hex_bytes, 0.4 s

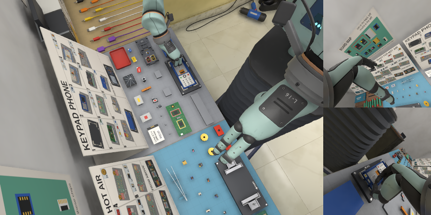R 37 775 473, 1 100 0, 64 0 -77, 0, tips 15 29 90, 15 47 91, 6 36 61. L 119 336 83, 0 100 0, 71 0 70, 81, tips 13 10 103, 18 -89 104, 3 -90 105. Base. Camera 799, -1 94 34, 100 1 0

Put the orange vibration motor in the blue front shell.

8107F1836800800800FFF800800800800800800800800800800800800800800800000800800800800800800800800800800800800
